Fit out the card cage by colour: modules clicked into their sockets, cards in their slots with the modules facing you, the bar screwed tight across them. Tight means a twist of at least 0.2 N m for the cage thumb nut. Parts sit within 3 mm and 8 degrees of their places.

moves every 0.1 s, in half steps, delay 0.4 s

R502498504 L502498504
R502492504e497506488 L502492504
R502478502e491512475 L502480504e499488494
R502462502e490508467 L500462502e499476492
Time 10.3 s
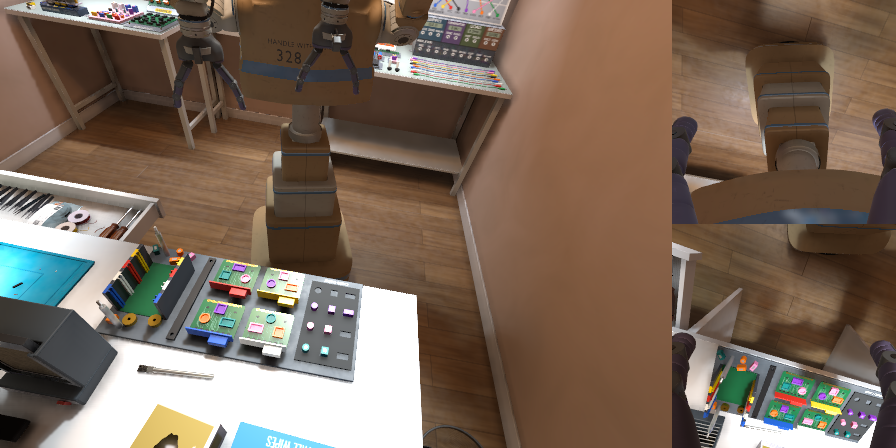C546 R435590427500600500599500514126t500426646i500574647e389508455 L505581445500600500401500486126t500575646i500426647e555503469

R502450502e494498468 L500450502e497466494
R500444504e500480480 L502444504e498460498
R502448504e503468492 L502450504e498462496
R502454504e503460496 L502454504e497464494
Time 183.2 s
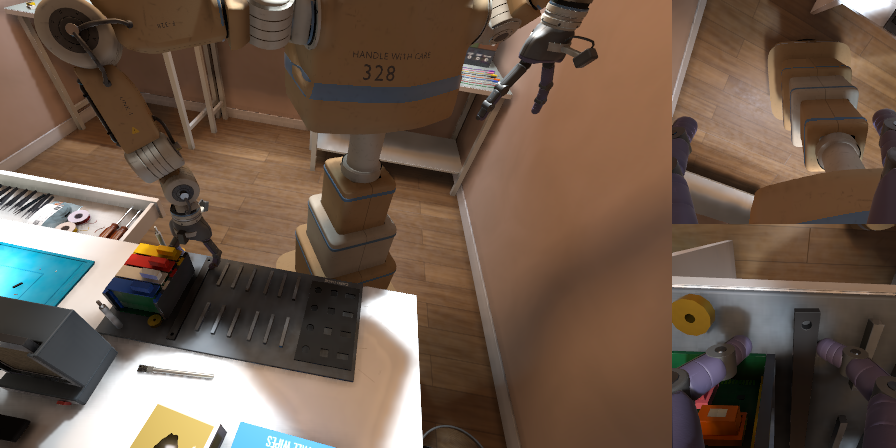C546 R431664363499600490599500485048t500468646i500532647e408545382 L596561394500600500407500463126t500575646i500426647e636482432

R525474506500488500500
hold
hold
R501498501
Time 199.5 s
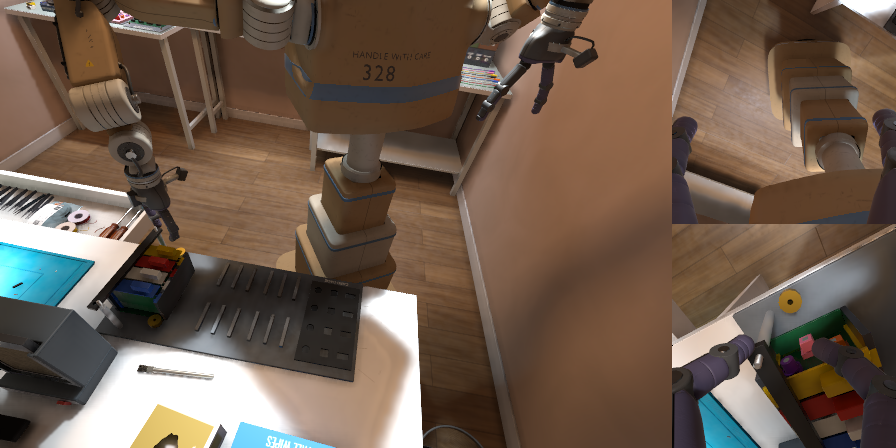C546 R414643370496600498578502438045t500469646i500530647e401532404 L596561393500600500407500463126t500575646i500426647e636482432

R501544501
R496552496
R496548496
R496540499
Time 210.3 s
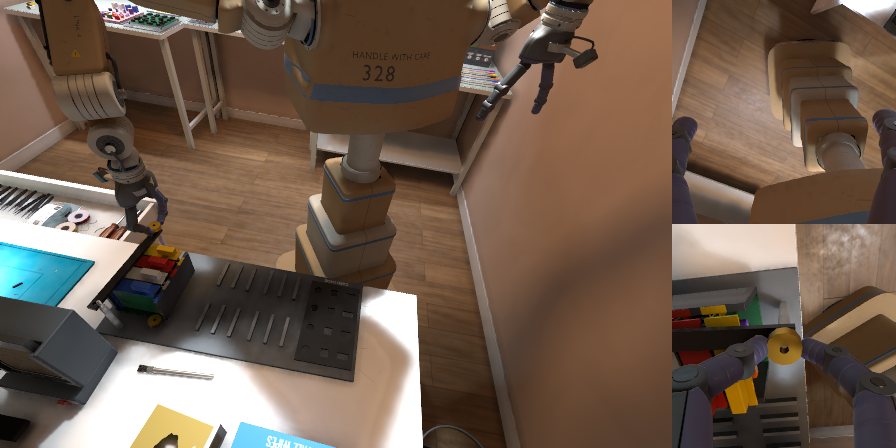C546 R409640370500600500529500596019t500482646i500518646e403523400 L596561393500600500407500463126t500575646i500426647e636482432

R501496504500624500500
R501496504501626499500
R501496504501624499500
R503496503500626500500e497512508
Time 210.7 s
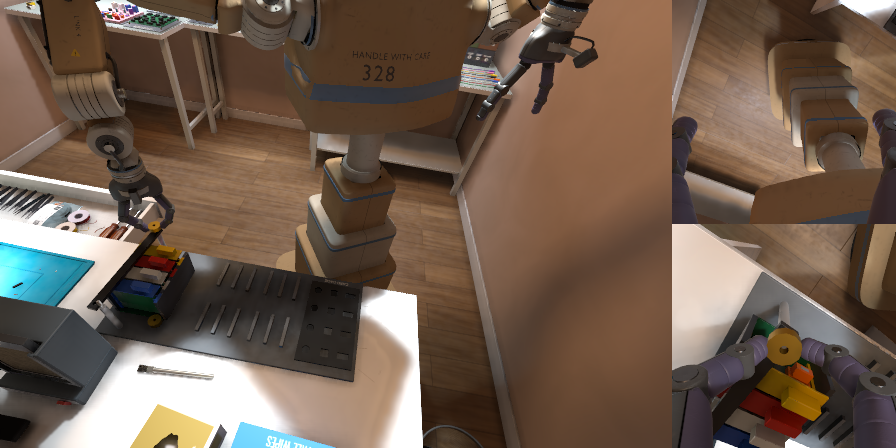C546 R409640370500600500596500527019t500482646i500518646e402524402 L596561393500600500407500463126t500575646i500426647e637482432

R503496503500626500500
R503496503500622500500
R503496503500624500500
R503496503500622500500
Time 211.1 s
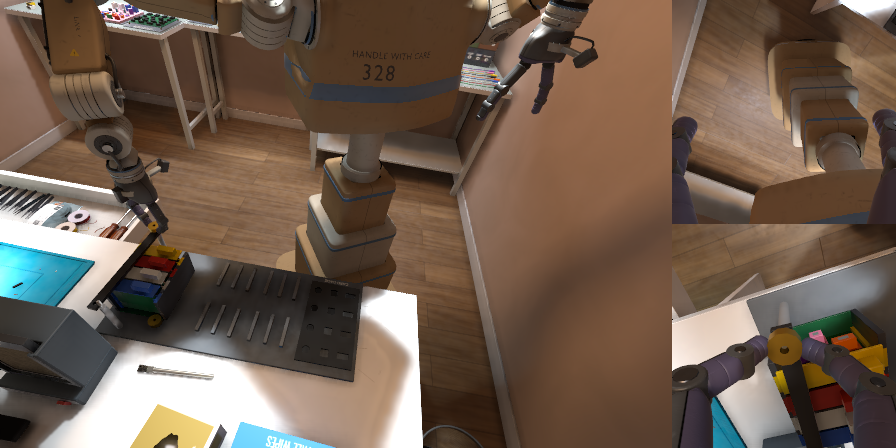C546 R408640370500600500582500443019t500482646i500518646e402526403 L596561393500600500407500463126t500575646i500426647e637482432

R503496503500622500500e497512508
R503496503500626500500
R501496501500624500500
R501496501500598500500
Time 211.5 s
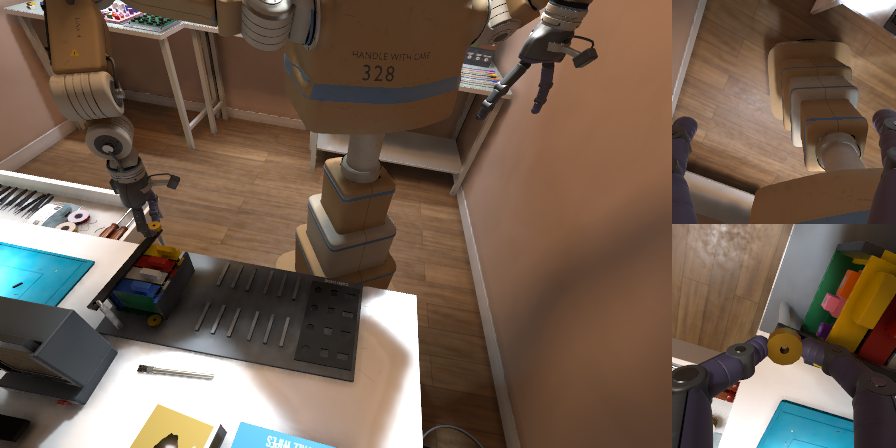C546 R408640371500600500505500400019t500482646i500518646e401527405 L596561394500600500407500463126t500575646i500426647e637482432

R501496501500550500500
hold
R501496501499502501500
hold
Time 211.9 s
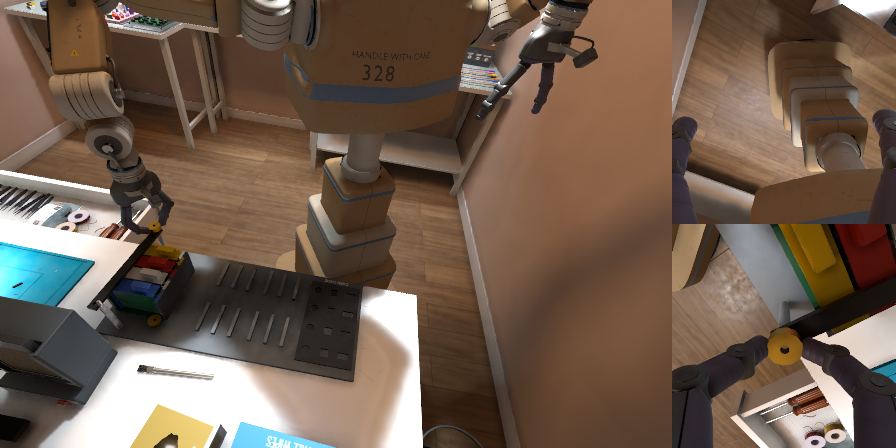C546 R409640371500600501426501432019t500482646i500518646e401529406 L596561394500600500407500463126t500575646i500426647e637482432

hold
hold
R501496501500494500500t500508497i500488496
R501496501500482500500t500501500i500499500
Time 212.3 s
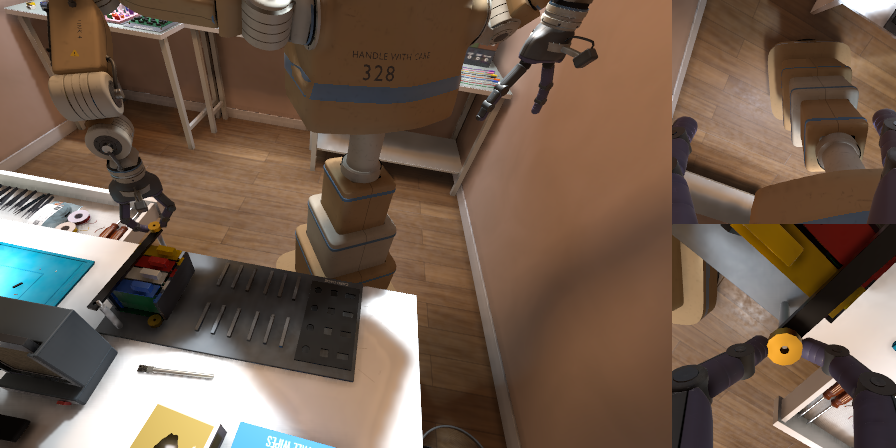C546 R409640371500600501413500451019t500482646i500518646e401530407 L596561394500600500407500463126t500575646i500426647e636482432

R501496501500444500500t500498500i500502500
R501496501500406500500t500496500i500504500e500498497
R500498503500386500500t500496500i500504500
R500498503500382500500
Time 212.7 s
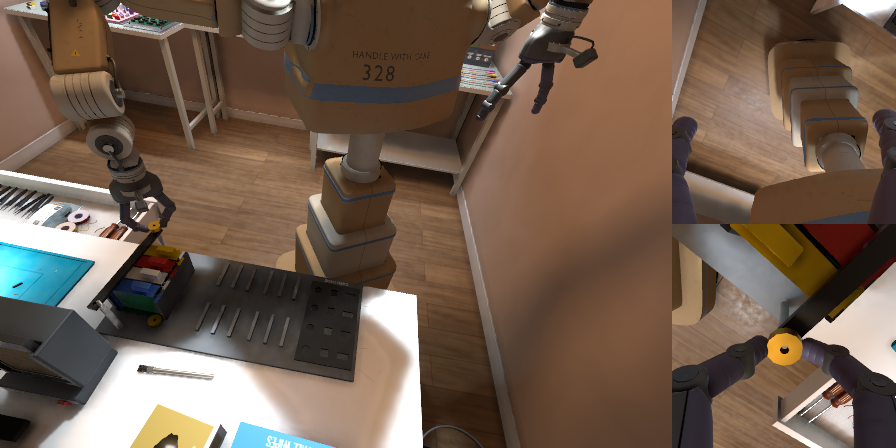C546 R409640371500600500414500450020t500482646i500518646e401529407 L596561394500600500407500463126t500575646i500426647e636482432

R500498503500384500500t500498500
R501496501501382499500t500498500i500501500
R501496501501380499500i500501500
R501496504499382499500e501498496
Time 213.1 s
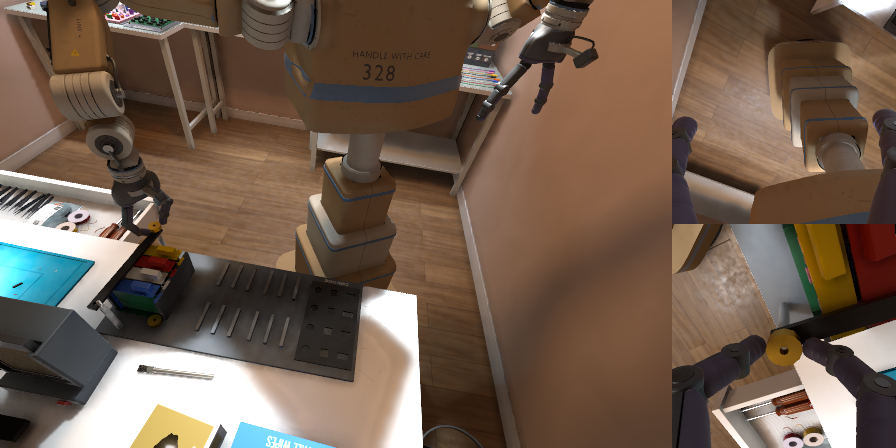C546 R409640370500600500455500411028t500478646i500522646e401529406 L596561393500600500407500463126t500575646i500426647e636482432

R500496503499382499500
R500496503500382500500
R501498501500382500500
R501498501500382500500
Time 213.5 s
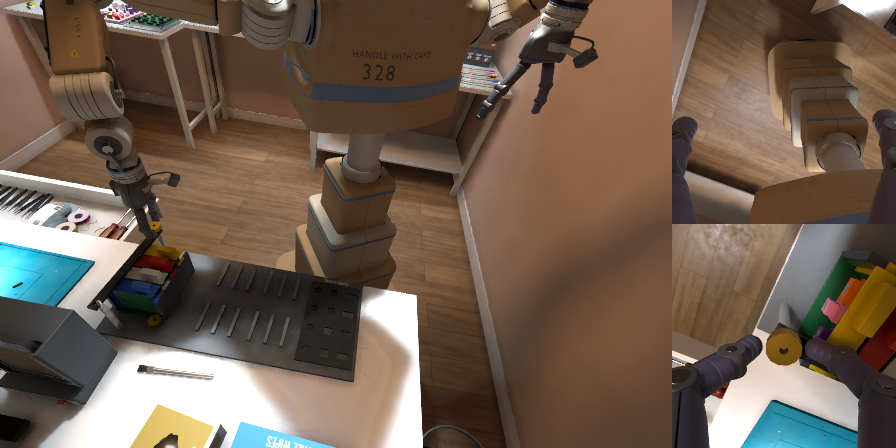C546 R409640370500600501536501407032t500475646i500524647e402527403 L596561394500600500407500463126t500575646i500426647e636482432

R500498503500382500500e501498493
R501496504499382499500
R501496504499380499500
R500496503499384501500
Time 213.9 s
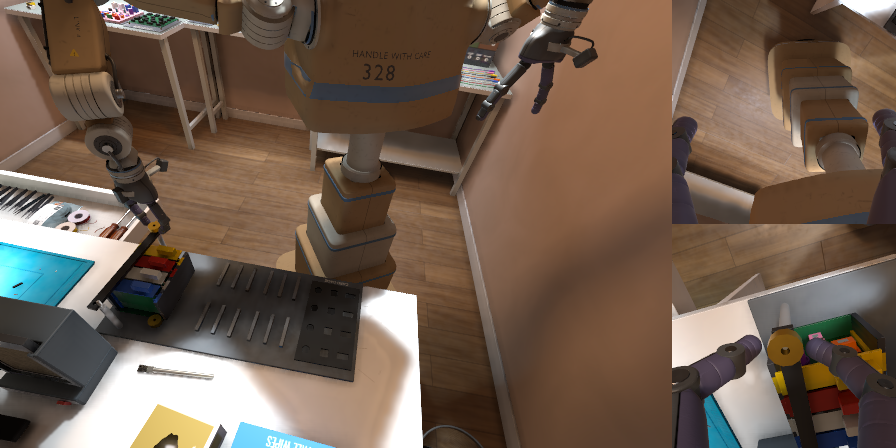C546 R408640371500600501590500455032t500475646i500524647e402525402 L596561394500600500407500463126t500575646i500426647e637482432

R501498501499382501500
R501498501500384500500e501498496
R501496504500382500500
R500496503499380499500
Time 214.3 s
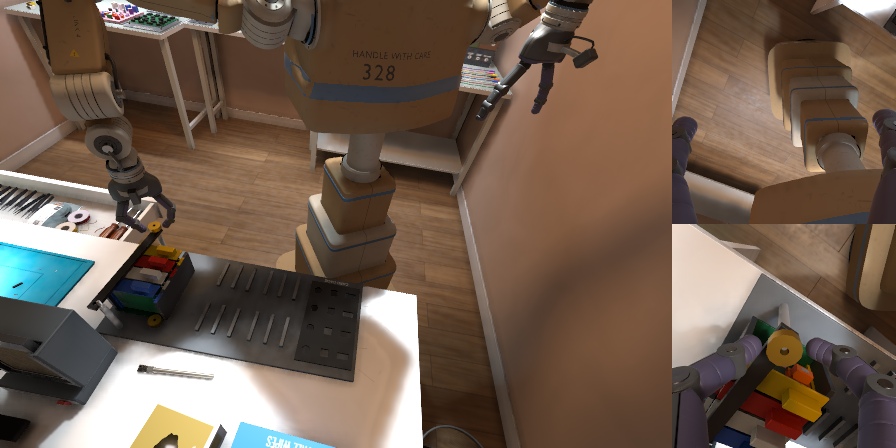C546 R408640371500600501593499537032t500475646i500524647e402524401 L596561394500600500407500463126t500575646i500426647e637482432

R500496503500382500500
R501496501500380500500
R501498501500384500500
R501498501499382499500e500500497
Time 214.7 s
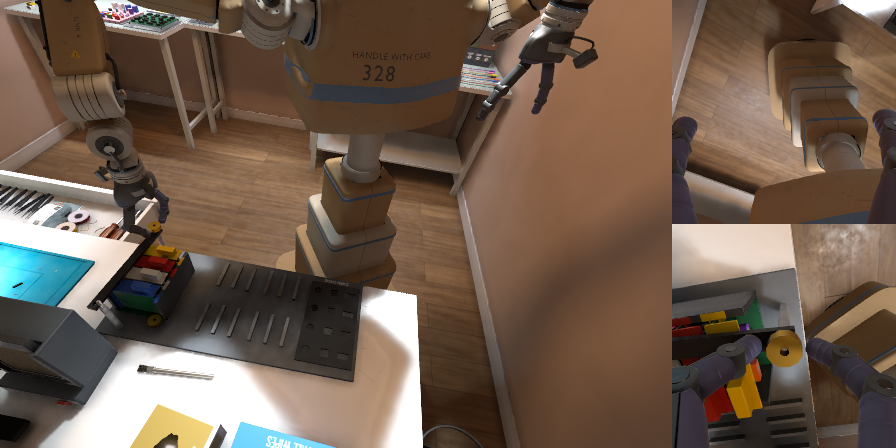C546 R408640370500600501535500594032t500475646i500524647e403523400 L596562393500600500407500463126t500575646i500426647e636482432

R500496503499382499500
R500496503499380499500
R500496503500382500500
R501498501500390500500
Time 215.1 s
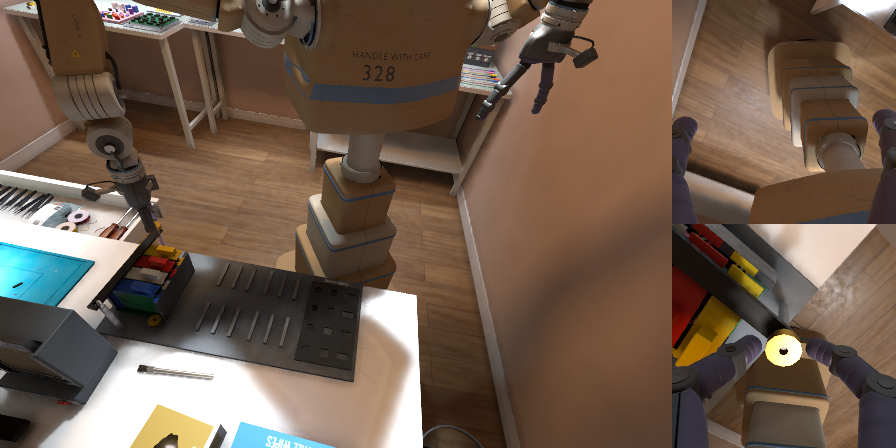C546 R408640370500600501452499588032t500475646i500524647e404521397 L596561394500600500407500463126t500575646i500426647e636482432

R503498503500428500500
hold
hold
R500496503
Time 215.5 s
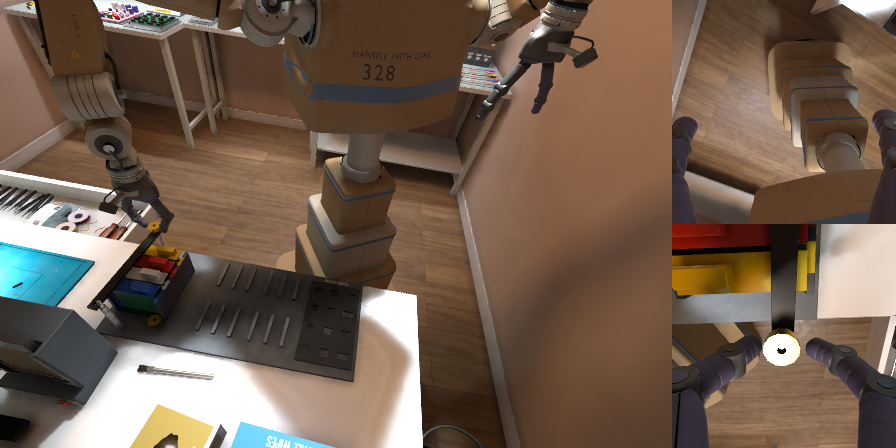C546 R408640370500600501401500513032t500475646i500524647e404521396 L596561394500600500407500463126t500575646i500426647e636482432

Rt500505500i500495500
R500496503499504501500
R500496503500510500500t500505500i500495500
R500496503500520500500t500500499i500495500
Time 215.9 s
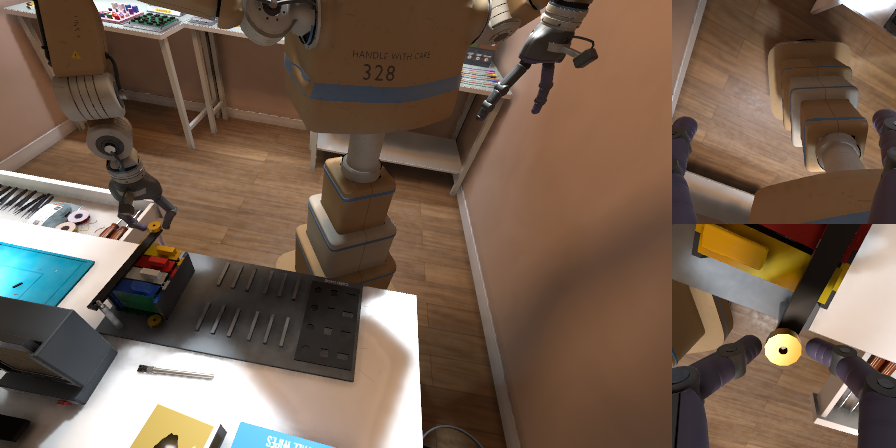C546 R408640371500600501402500481032t500475646i500524647e405520395 L596561394500600500407500463126t500575646i500426647e636482432

R501498501500538500500i500495500
R501498501499572501500t500503499i500498499
R501498501499604501500t500509498i500490496e496510510
R503496503500620500500t500515496i500482492
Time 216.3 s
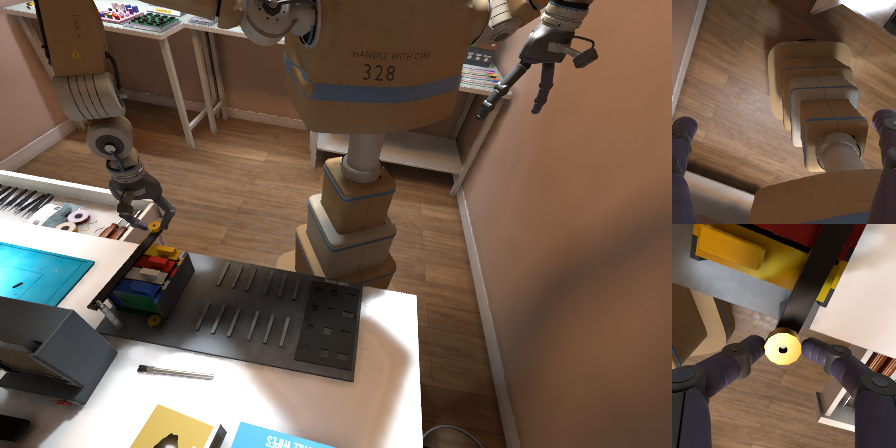C546 R408640371500600501401500486025t500479647i500520647e405520396 L596561394500600500407500463126t500575646i500426647e636482432

R500496503500622500500t500517494i500477490
R500496503501624501500
R500496503501624501500t500516494i500476490
R500496503500626503500
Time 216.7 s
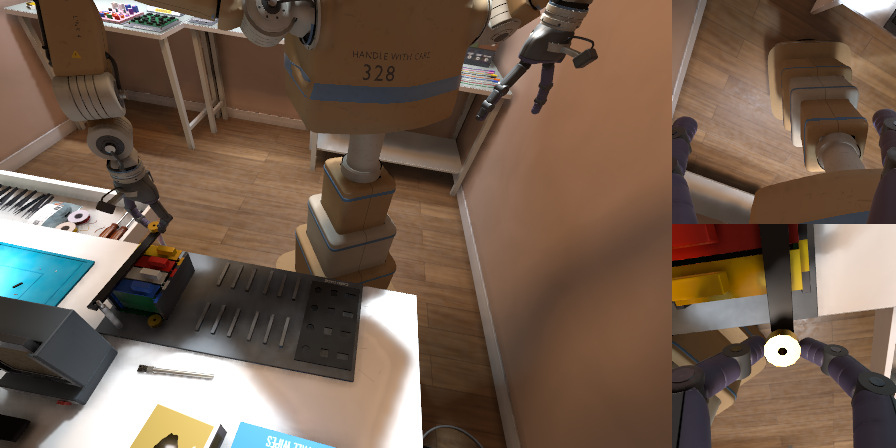C546 R408640370500600500405500532022t500480646i500518646e404521397 L596561393500600500407500463126t500575646i500426647e636482432

R500496503499624501500e496510510
R501496501499624501500
R500496503500624500500
R500498503501628501500
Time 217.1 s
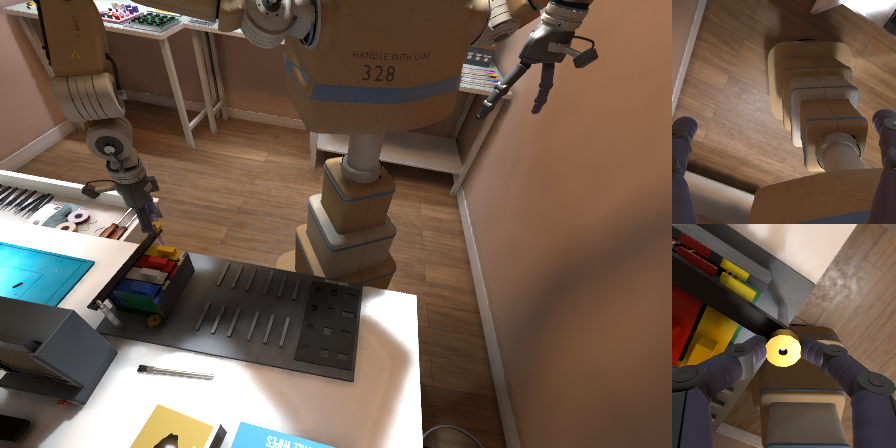C546 R408640371500600501464499593019t500481646i500517646e404522398 L596561394500600500407500463126t500575646i500426647e636482432

R500496503501626501500e496512510
R500496503500624500500
R500498503500626500500
R500496503500624500500
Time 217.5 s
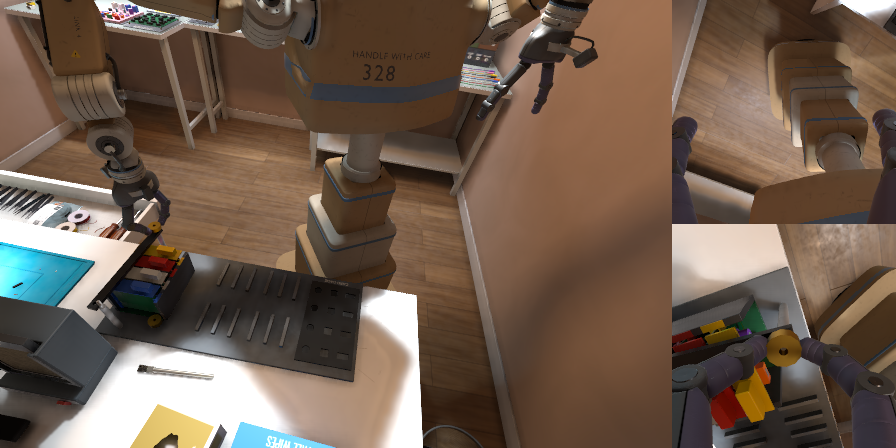C546 R409640371500600501549500587019t500482646i500517647e403523400 L596561394500600500407500463126t500575646i500426647e636482432

R500496503501624501500
R500498503501624501500
R500498503501626501500
R500496503499624501500e497510511
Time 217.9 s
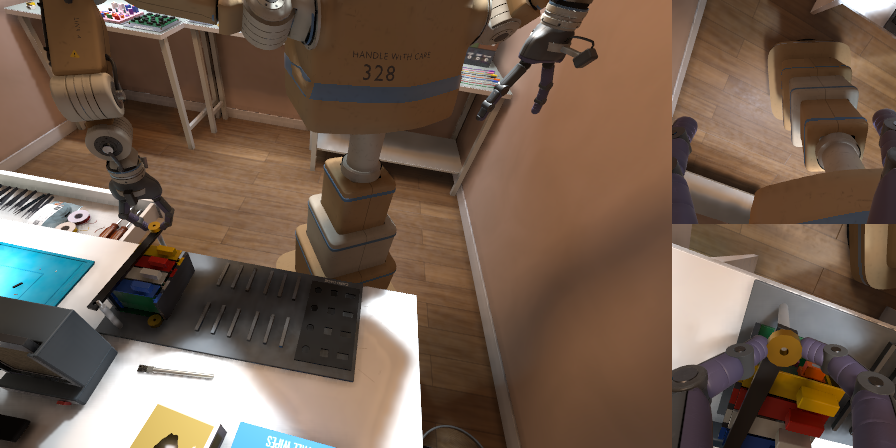C546 R409640371500600501599499516019t500482646i500518647e402525402 L596561394500600500407500463126t500575646i500426647e636482432

R500496503499626501500
R500496503500626500500
R500498503500622500500
R500498503501622501500e497512506
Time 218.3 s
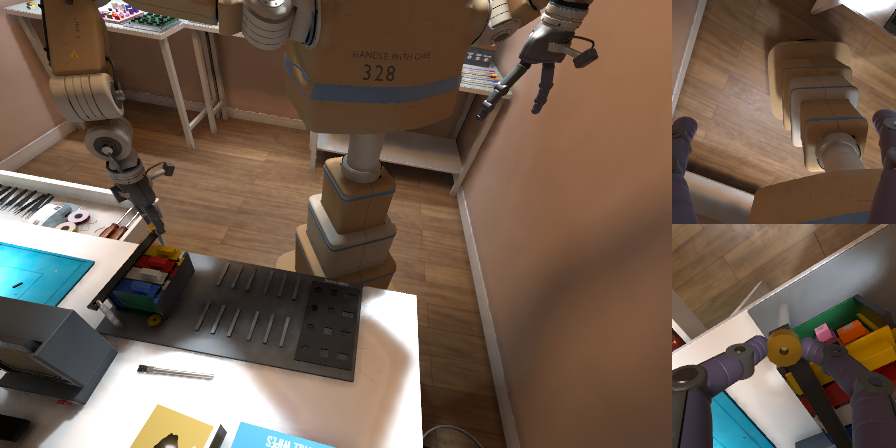C546 R409641370500600501575501433019t500482646i500518647e402526402 L596561393500600500407500463126t500575646i500426647e636482432

R501496504501624501500
R501496504500624500500
R501498504500616500500
R501498504500576500500
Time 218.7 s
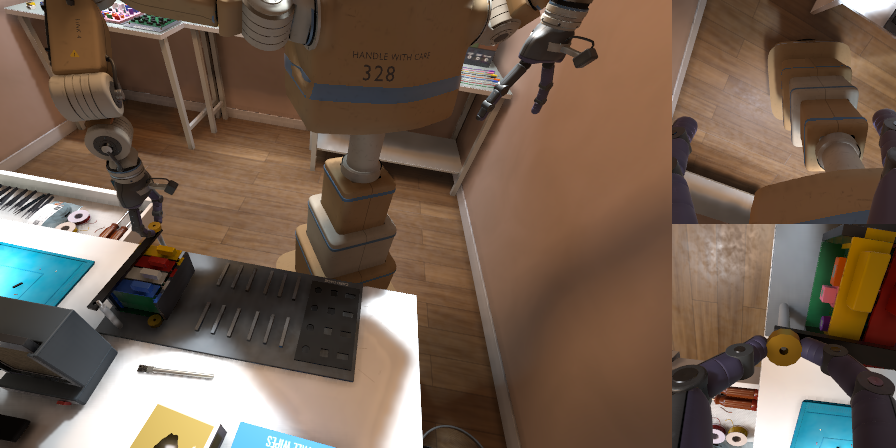C546 R409641370501600500484500401019t500482646i500517647e401528405 L596561394500600500407500463126t500575646i500426647e636482432

R503496503500530500500
hold
hold
R500496503500494500500t500512495i500482492
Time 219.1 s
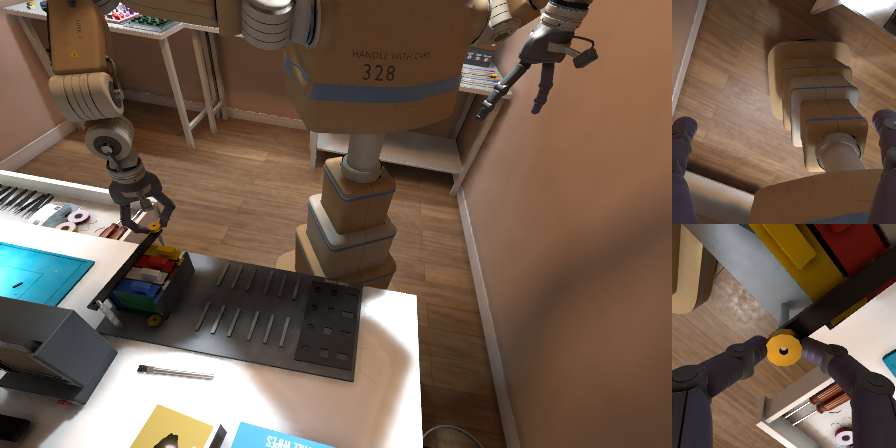C546 R409641370500600500416501446019t500482646i500517647e401529406 L596561393500600500407500463126t500575646i500426647e636482432

R500496503500482500500t500504499i500493498
R501498504500444500500t500499500i500501500e500502497
R501498504500406500500t500497500i500503500
R501496501500386500500t500495500i500505500
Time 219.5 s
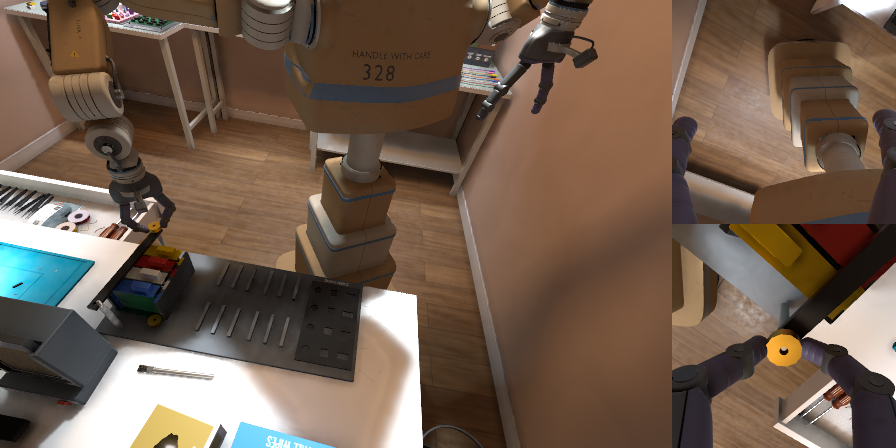C546 R409641370500600500413500451019t500482646i500517647e401529406 L596561393500600500407500463126t500575646i500426647e637482432

R503496500499382499500t500494500i500506500
R503496500499382499500t500497500i500505499
R501498501499382499500i500502500e501498493
R500498503500384500500
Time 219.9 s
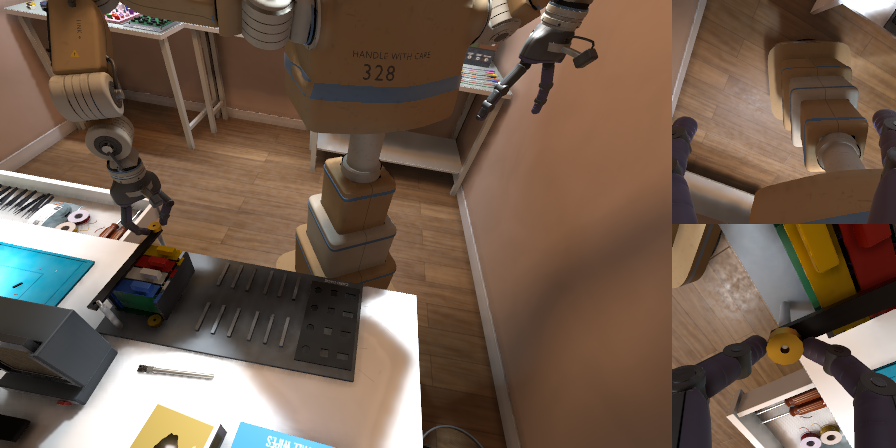C546 R408641371500600501436501423024t500480646i500520647e401529406 L596561394500600500407500463126t500575646i500426647e637482432

R500498503500382500500i500499500
R501496501500382500500
R501496501499384499500
R501496504499382499500e501498496
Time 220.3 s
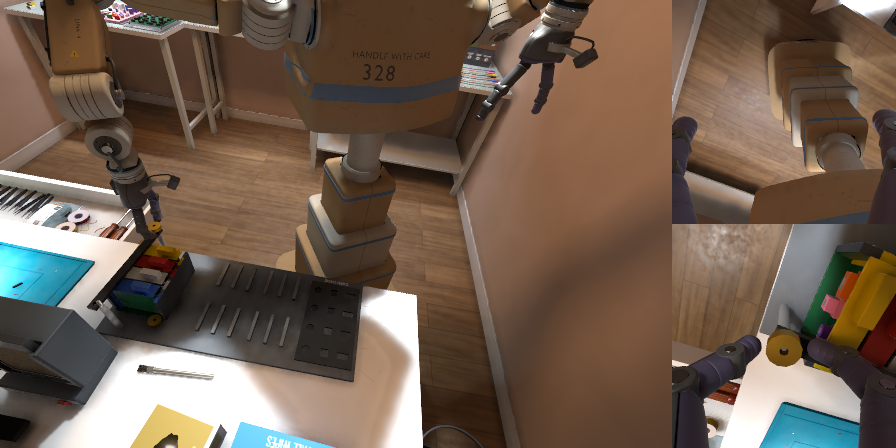C546 R409641370501600501526500403034t500475646i500525647e401527404 L596561394500600500407500463126t500575646i500426647e636482432

R501496504500382500500
R500496503500382500500
R501498501500380500500
R501498501499384499500
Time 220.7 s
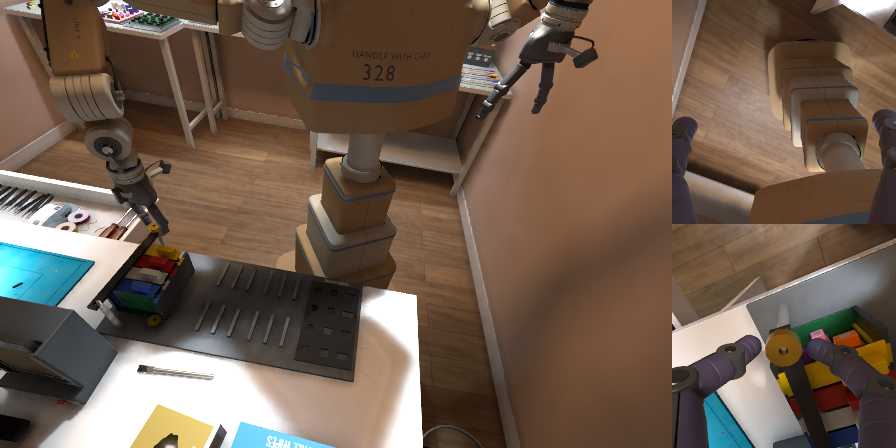C546 R409641370501600501589500455033t500475646i500525647e402526402 L596561393500600500407500463126t500575646i500426647e636482432

R501496501499382499500
R501496504499384499500e501498496
R503496503499382499500
R500498503499384501500
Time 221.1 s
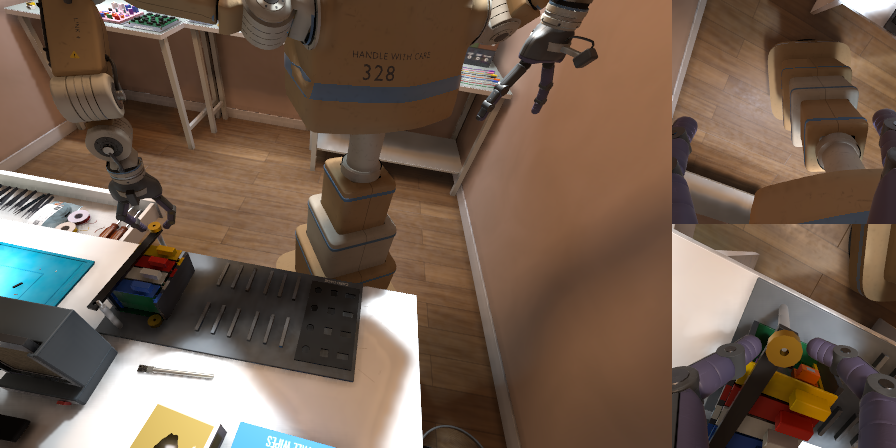C546 R409641370500600502593499537033t500475646i500525647e402525401 L596561394500600500407500463126t500575646i500426647e636482432

R500498503499382501500
R501498501500384500500
R503496503499382499500e501498496
R501496504499380499500
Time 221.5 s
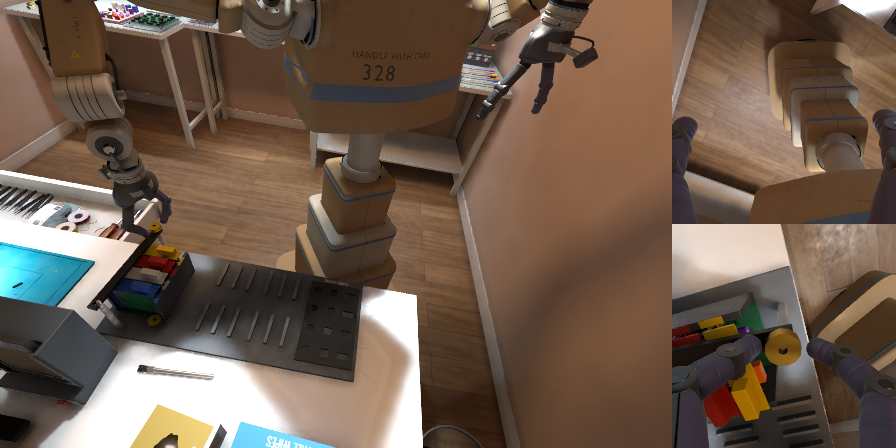C546 R409640371500600501544499590033t500475646i500525647e403524400 L596561394500600500407500463126t500575646i500426647e636482432

R501496501499382499500
R500496503500384500500
R501496501500384500500
R500498503500382500500e501500496
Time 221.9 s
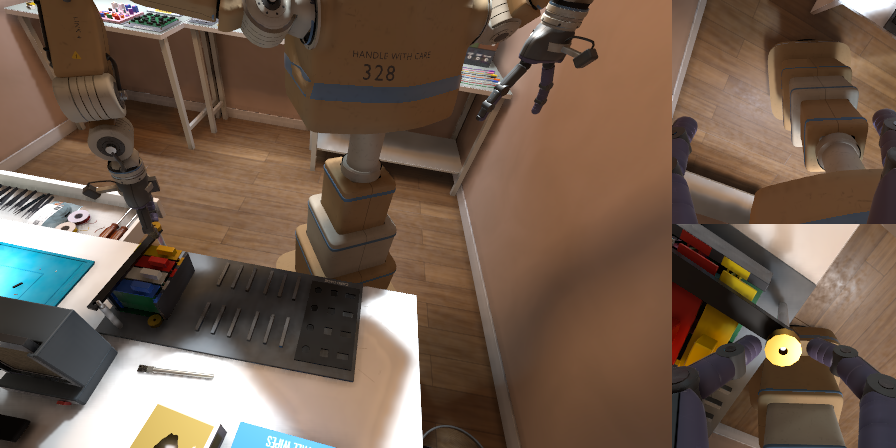C546 R409641370500600500453500588033t500475646i500525647e403522398 L596561393500600500407500463126t500575646i500426647e636482432

R500498503499390499500
R500496503499428499500
R500496503500470500500
hold
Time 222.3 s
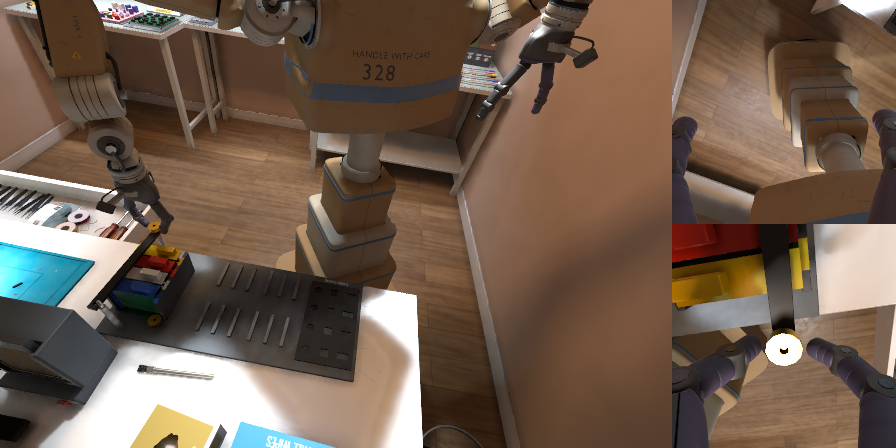C546 R409640371500600501403500524033t500475646i500525647e404521396 L596561393500600500407500463126t500575646i500426647e636482432

hold
R501496501500506500500t500505500i500495500
R503496503500510500500
R503496503499522501500t500505500i500495500
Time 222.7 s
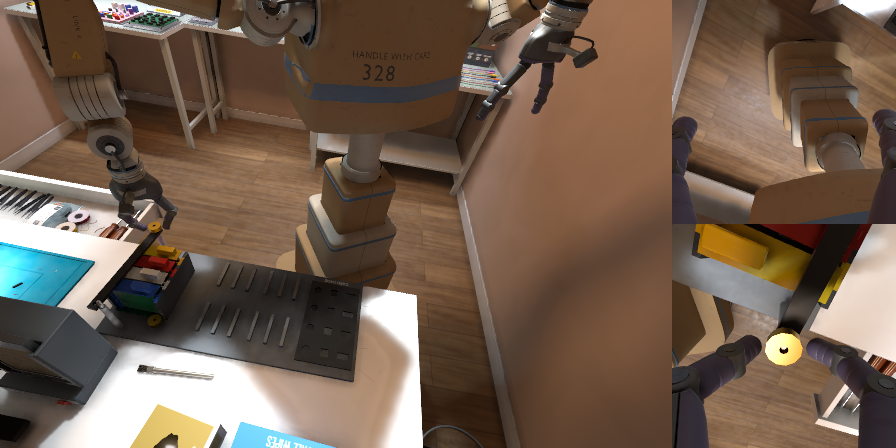C546 R408641371500600501402500481033t500475646i500525647e404520396 L596561394500600500407500463126t500575646i500426647e636482432

R501498501499538501500t500505500i500495500
R500498503500572500500t500505500i500498500
R500498503500604500500t500503499i500494498
R500496503500620500500t500509496i500485494
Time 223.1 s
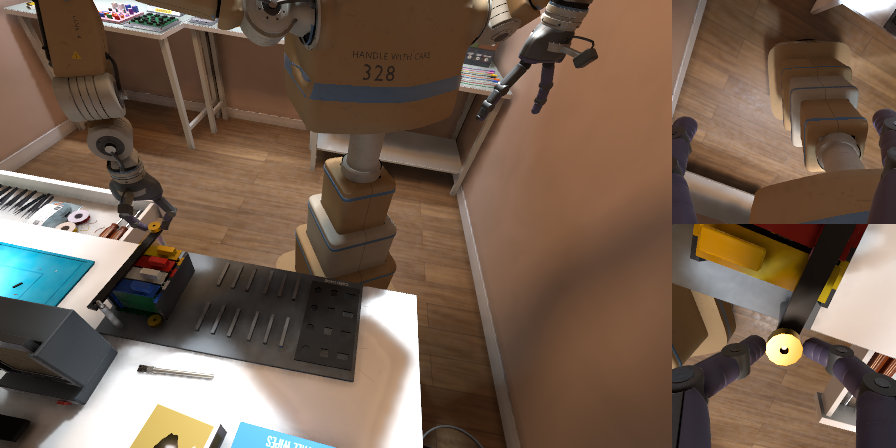C546 R409640371500600501401500486025t500479646i500521647e404521396 L596561394500600500407500463126t500575646i500426647e636482432

R500496503500622500500t500515493i500477490e496510510
R500496503501624501500t500516493i500477490
R500496503501624501500t500517493i500477490
R500496503501624501500
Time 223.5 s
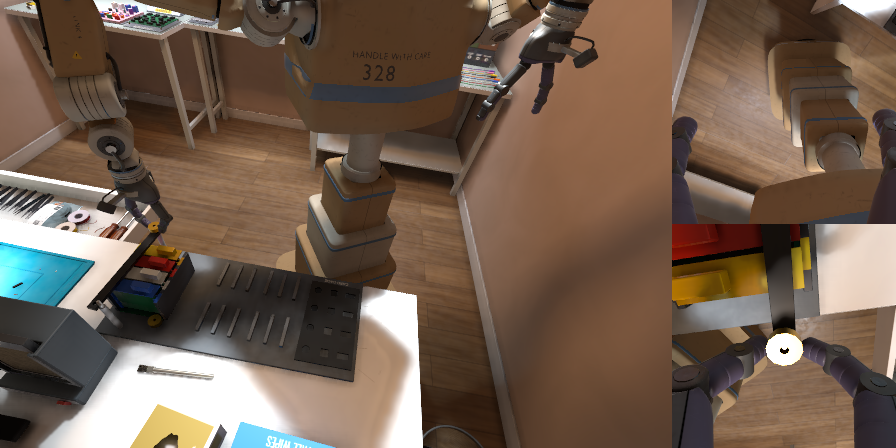C546 R409641371500600500409500542022t500481646i500519647e404521396 L596561394500600500407500463126t500575646i500426647e636482432

R500496503500628500500
R500496503499626501500e496512510
R500496503501622501500
R500496503501624501500
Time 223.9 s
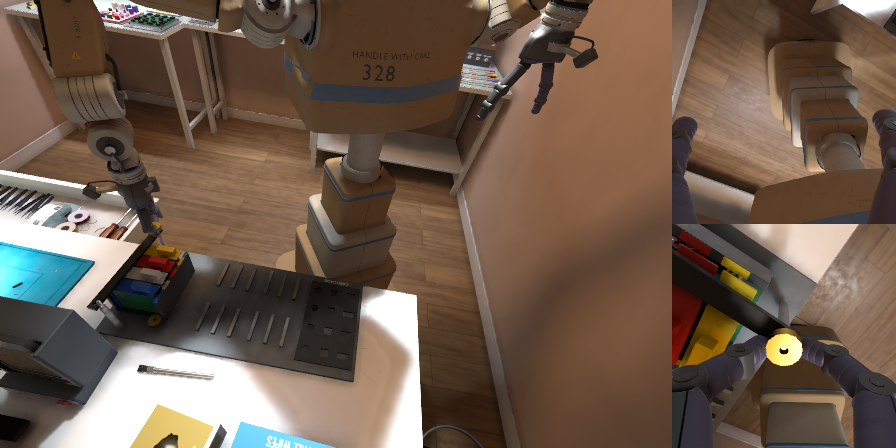C546 R409641370500600501475499597019t500482646i500518646e403522398 L596561393500600500407500463126t500575646i500426647e636482432

R500496503501624501500
R501496504500626500500
R501496504500626500500
R501496504500624500500e496512513
